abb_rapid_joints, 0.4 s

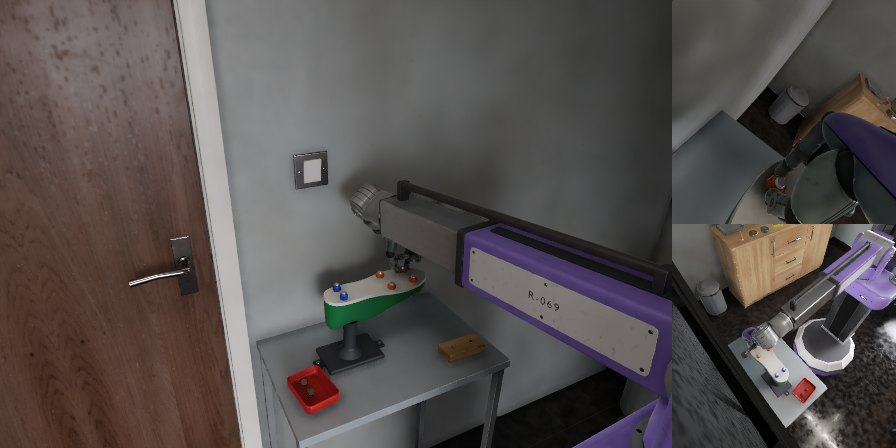R joints -3 86 206 -36 -89 97, 748 -70 205, 1 1 -100, -3 -100 -1, 0, tips 15 34 121, 17 61 122, 7 33 80, -8 30 72, -16 31 63. Torso joints 694. Base. Camera -53 488 755, 83 -39 -41, -43 -90 -2
MoveAbsJ [-3.2,86.1,206.3,-36.2,-89.5,96.8], vmax, fine, tool0;
g_MoveTo 0.0;
Set_thumb [14.8,33.6,121.4];
Set_index [16.7,61.3,122.2];
Set_middle [6.6,33.5,79.7];
Set_ring [-7.9,29.5,72.3];
Set_little [-16.5,31.2,63.3];
Set_torso [694.4];
Set_base [0.0,0.0,0.0];

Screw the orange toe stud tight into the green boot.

MoveAbsJ [-3.3,86.4,233.2,-35.1,-97.9,106.9], vmax, fine, tool0;
Set_thumb [15.2,33.4,121.4];
Set_index [16.6,63.2,122.3];
Set_middle [6.6,34.5,82.7];
Set_ring [-7.9,30.5,74.3];
Set_little [-17.5,31.2,65.3];
Set_base [0.1,-0.1,0.0];
